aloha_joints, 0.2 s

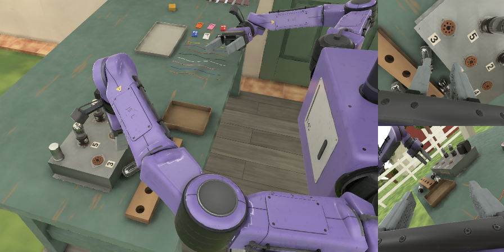R joints 87 123 77 114 19 -72 119, 376 -417 124, 61 79 -7, 71 -58 -41, 94. L joints 102 14 89 69 -52 -108 -57, 598 22 117, 15 -3 -99, 54 -84 11, 35. Torso joints 614. Camera 351 507 697, 10 -69 -72, -99 -14 0
[1.772, 0.239, 1.547, 1.198, -0.904, -1.881, -1.002, 0.37, 1.514, 2.147, 1.337, 1.990, 0.330, -1.256, 2.071, 1.00, 0.614]

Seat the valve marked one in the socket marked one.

[1.731, 0.255, 1.533, 1.176, -0.776, -1.910, -0.905, 0.37, 1.514, 2.147, 1.338, 1.990, 0.330, -1.256, 2.072, 1.00, 0.614]
